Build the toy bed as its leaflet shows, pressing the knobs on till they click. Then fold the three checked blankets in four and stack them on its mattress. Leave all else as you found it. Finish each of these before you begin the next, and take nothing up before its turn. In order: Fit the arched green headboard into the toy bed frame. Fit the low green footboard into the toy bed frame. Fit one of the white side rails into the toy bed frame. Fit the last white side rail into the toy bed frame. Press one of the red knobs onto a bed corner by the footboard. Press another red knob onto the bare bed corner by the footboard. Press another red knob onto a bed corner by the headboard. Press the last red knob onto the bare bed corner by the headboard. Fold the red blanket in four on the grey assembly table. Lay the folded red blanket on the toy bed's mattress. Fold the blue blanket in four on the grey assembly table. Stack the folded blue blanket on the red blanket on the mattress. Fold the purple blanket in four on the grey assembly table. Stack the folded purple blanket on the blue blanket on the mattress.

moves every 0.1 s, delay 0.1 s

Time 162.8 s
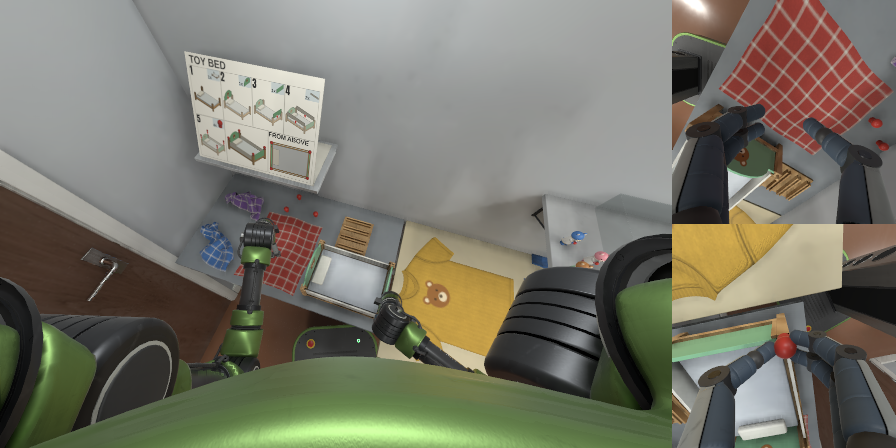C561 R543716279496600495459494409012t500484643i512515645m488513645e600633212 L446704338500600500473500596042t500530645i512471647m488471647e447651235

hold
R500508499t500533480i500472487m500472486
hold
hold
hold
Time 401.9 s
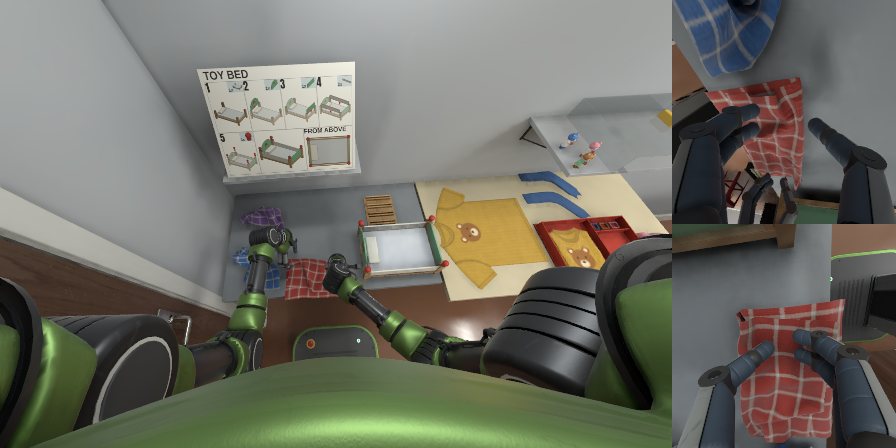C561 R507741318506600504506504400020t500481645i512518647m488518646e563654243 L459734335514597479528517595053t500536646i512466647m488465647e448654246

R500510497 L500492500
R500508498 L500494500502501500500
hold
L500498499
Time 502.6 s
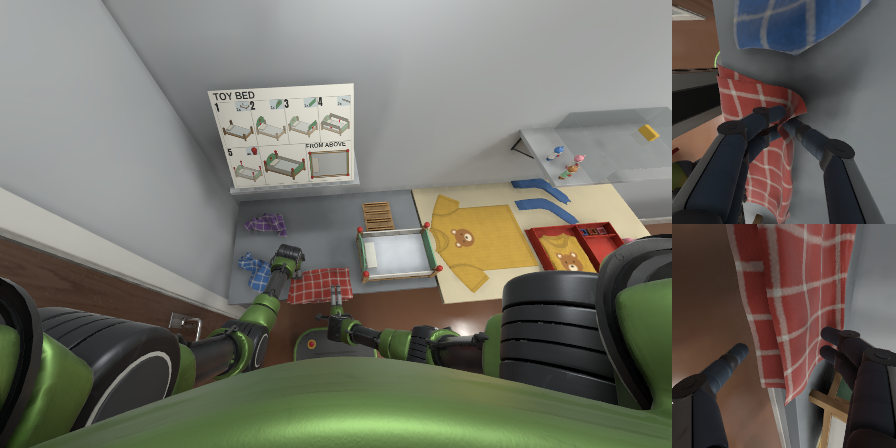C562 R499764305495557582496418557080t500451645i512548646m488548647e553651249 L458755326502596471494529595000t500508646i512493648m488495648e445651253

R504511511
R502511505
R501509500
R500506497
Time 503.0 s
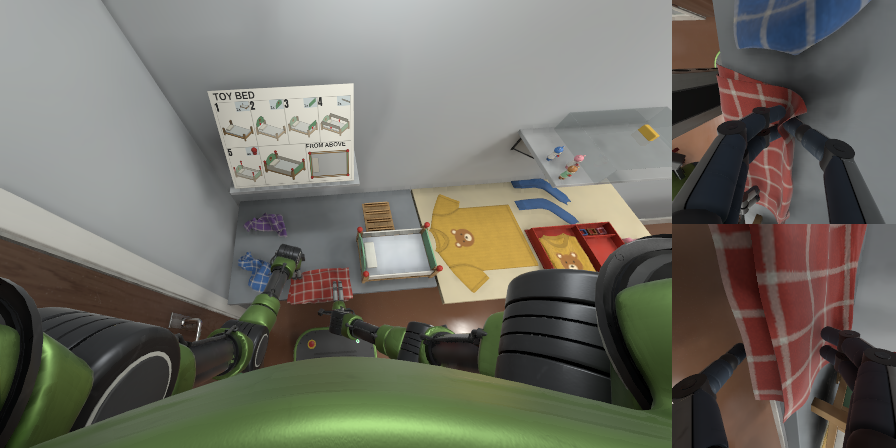C562 R501767309495557582496418557080t500451645i512548646m488548647e549651251 L458755326502596471494529595000t500508646i512493648m488495648e445651253

R499503495
R499501492
R498500490
R498500489i500498501m500498500
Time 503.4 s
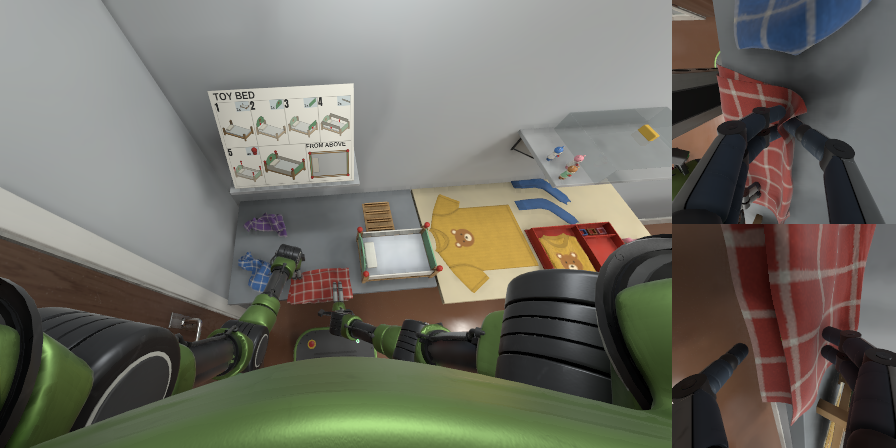C562 R501769308495557582496418557081t500451645i512549646m488549647e547651252 L458755326502596471494529595000t500508646i512493648m488495648e445651253

R498500489
R498500490i500497500m500497499
R498500491
R498500492i500496500
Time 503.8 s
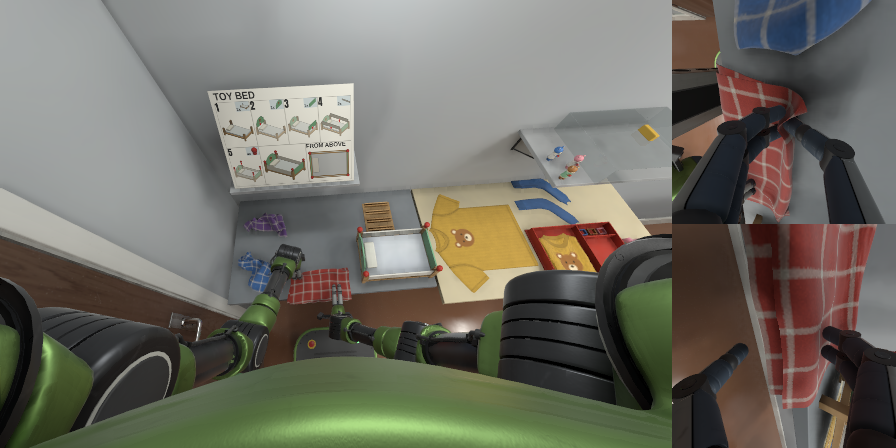C562 R500769305495557582496418557081t500451645i512550647m488549647e547651251 L458755326502596471494529595000t500508646i512493648m488495648e445651253

Rm500497500
hold
Ri500496500
hold
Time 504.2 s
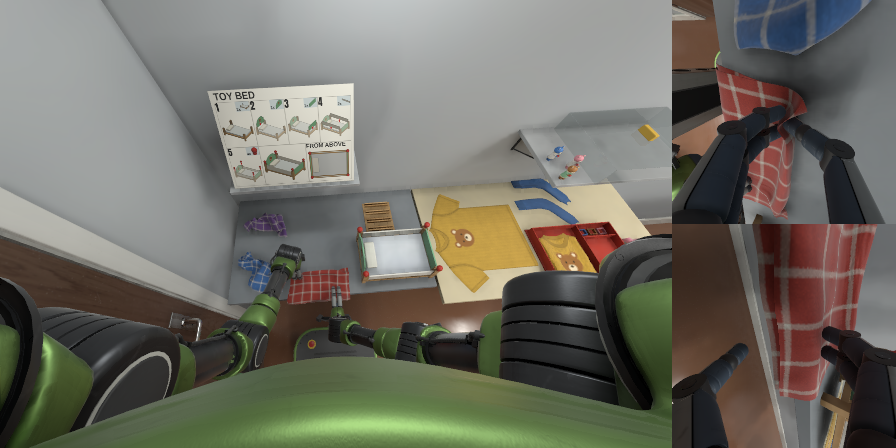C562 R499769304495557582496418557080t500451645i512549647m488548646e547651251 L458755326502596471494529595000t500508646i512493648m488495648e445651253

Ri500495500
Rm500497501
hold
R500500498i500495500m500496501
R499500497
R498500495i500495500
R498500495i500494500
R498497495
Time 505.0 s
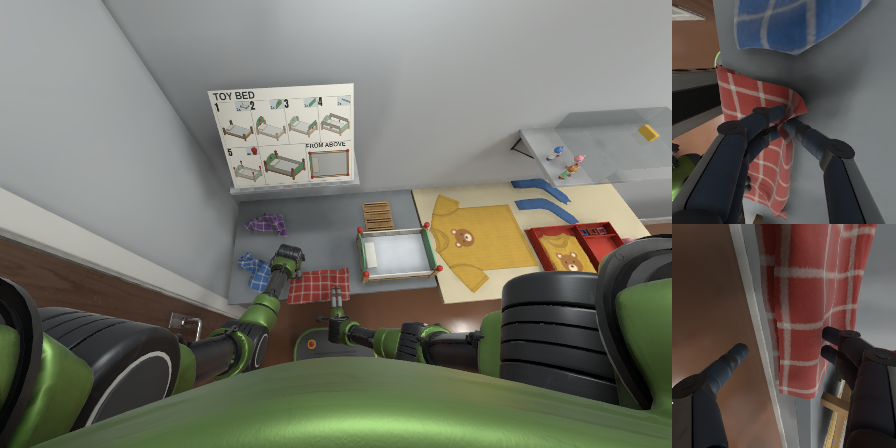C562 R499769303495557582496418557080t500451645i512548646m488548647e547651251 L458755326502596471494529595000t500508646i512493648m488495648e445651253

R498494497
R497491498i500495501m500496500
R494488499
R490490500i500501500m500501499
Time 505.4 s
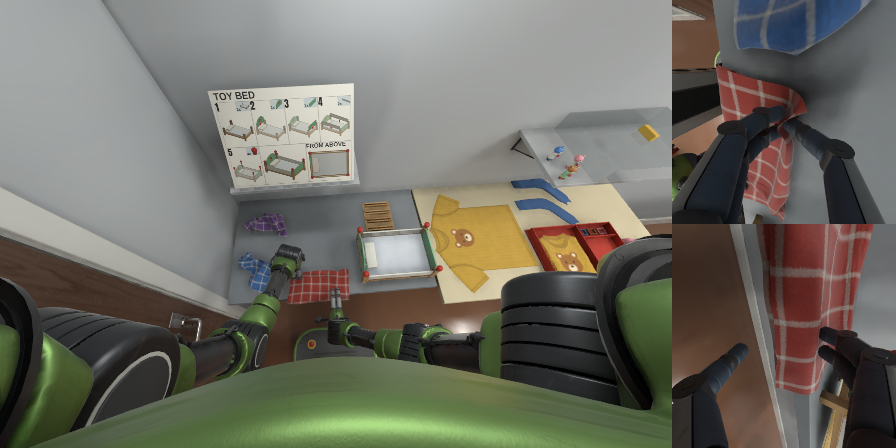C562 R498767302495557582496418557077t500451645i512544647m488545647e549651250 L458755326502596471494529595000t500508646i512493648m488495648e445651253

R486494500i500504500m500503500
R481497500
R475499501m500502500
R469499502
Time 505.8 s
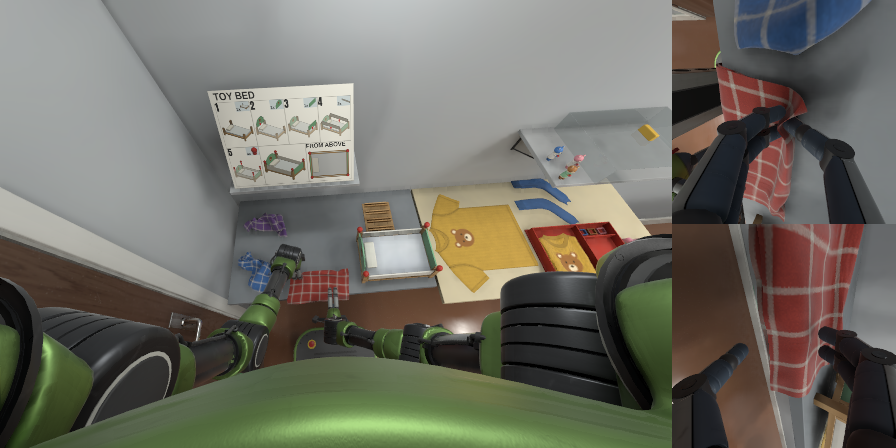C562 R495765302495557582496418557078t500451645i512546647m488547647e548651251 L458755326502596471494529595000t500508646i512493648m488495648e445651253

R465499503
R463499505
R464499508
R472499513
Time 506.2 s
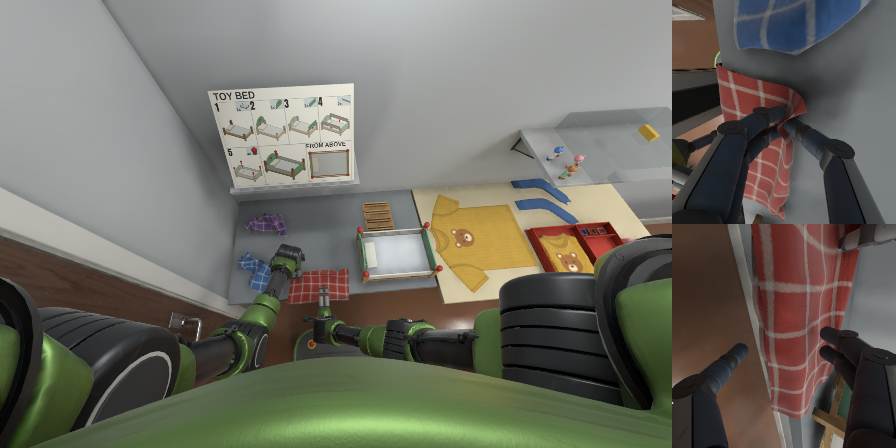C562 R485765303495557582496418557079t500451645i512547647m488547647e537650253 L458755326502596471494529595000t500508646i512493648m488495648e445651253

R481498517
R491496514
R497493509
R500493504
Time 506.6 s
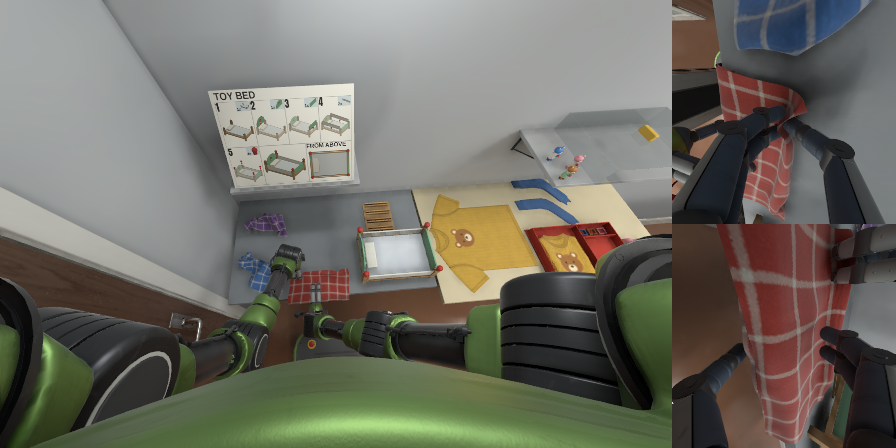C562 R478765308495557582496418557079t500451645i512547647m488547647e526647257 L458755326502596471494529595000t500508646i512493648m488495648e445651253

hold
hold
hold
hold
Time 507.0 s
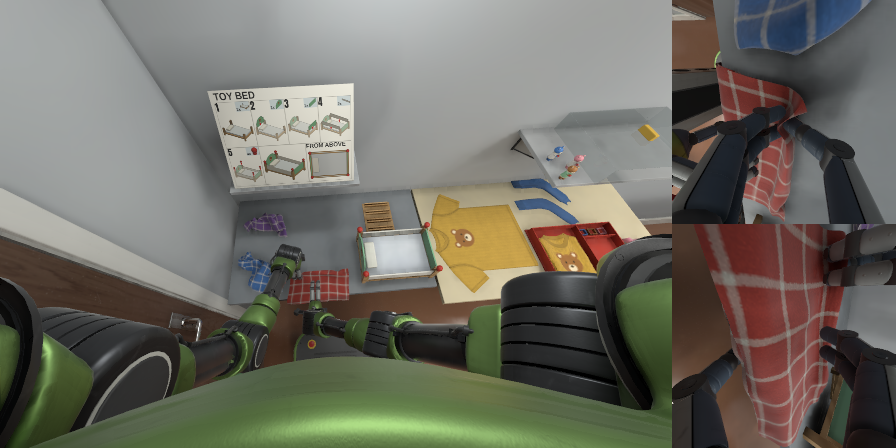C562 R477763309495557582496418557079t500451645i512547647m488547647e529648257 L458755326502596471494529595000t500508646i512493648m488495648e445651253

hold
R500498498t500505501i500497500m500496500
R500496496t500513501i500489500m500488500
R501495494t500513500m500488500
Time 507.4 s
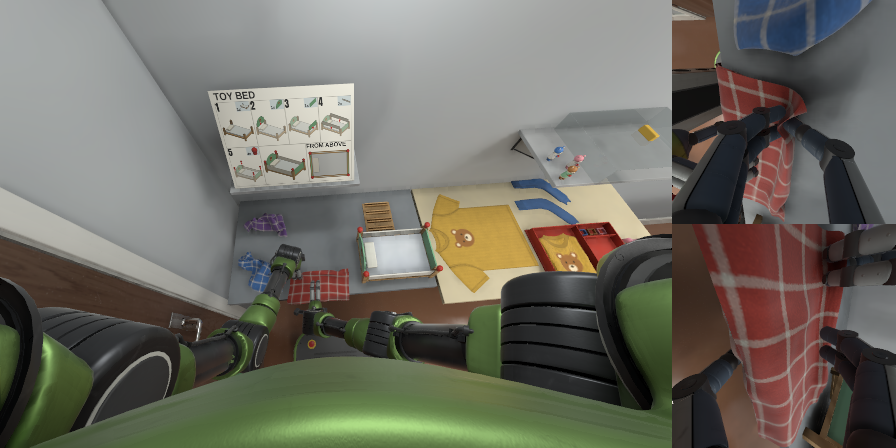C562 R477763309495557582496418557078t500452645i512547647m488547647e529648257 L458755326502596471494529595000t500508646i512493648m488495648e445651253

R501496493t500512500i500489500m500488500
R501497492t500512500i500488500m500488500
R501497491t500499500i500488500m500488500
R501496490t500504499i500498499m500498499
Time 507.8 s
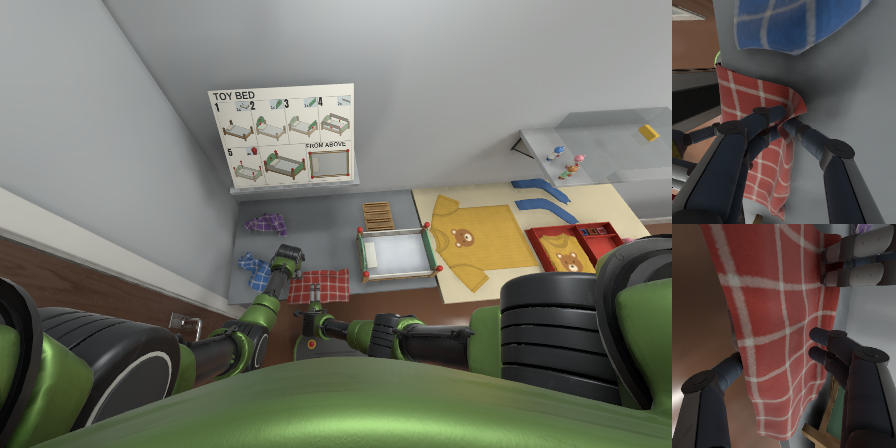C562 R477762307495557582496418557052t500465646i512534647m488533647e532649256 L458755326502596471494529595000t500508646i512493648m488495648e445651253

R501496489t500511498i500495499m500496499
R501495489t500519496i500493498m500493498
R501495490t500518496i500490498m500491498
R501494491t500510498i500494499m500494499
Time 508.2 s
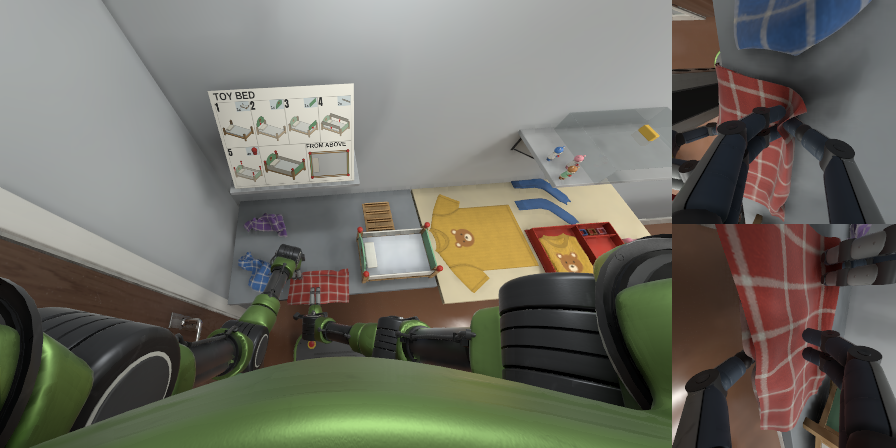C562 R478761304495557582496418557037t500472645i512527646m488526646e534649254 L458755326502596471494529595000t500508646i512493648m488495648e445651253

R501494492t500501500i500498500m500498500
R501494493t500493503i500503502m500503502
R501494493
R500495494i500502501
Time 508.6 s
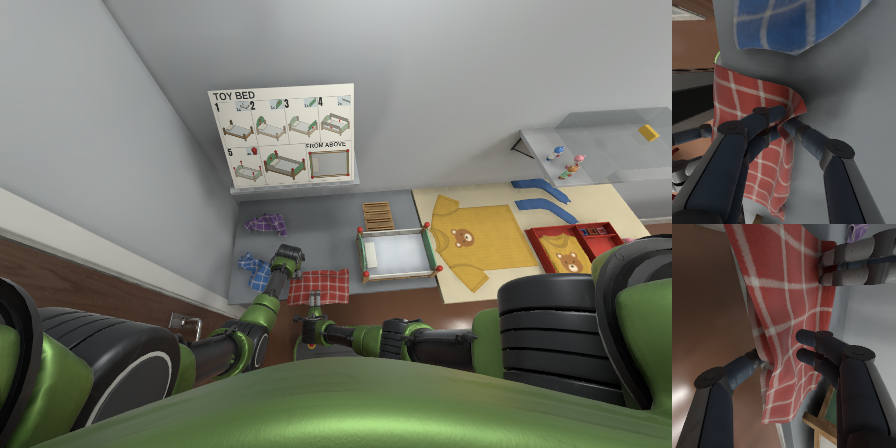C562 R478759302495557582496418557024t500480643i512522646m488521645e537650253 L458755326502596471494529595000t500508646i512493648m488495648e445651253

R501496494
hold
R501499497
hold
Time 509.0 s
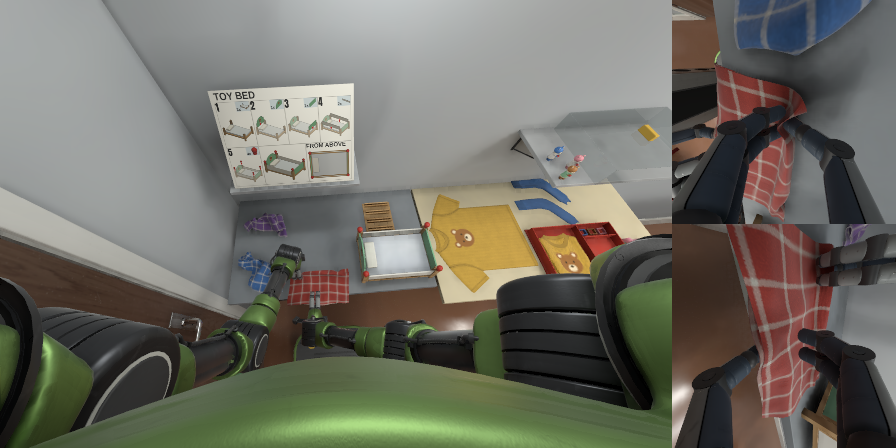C562 R478758300495557582496418557031t500475645i512523647m488523647e539650252 L458755326502596471494529595000t500508646i512493648m488495648e445651253

hold
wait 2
R500501498t500504500i500496500m500496500 Lm500515493
R500502498t500505500i500495500m500495500 Lt500491495i500506496m500505496
R500503497i500495500 Lt500512499i500487499m500486499
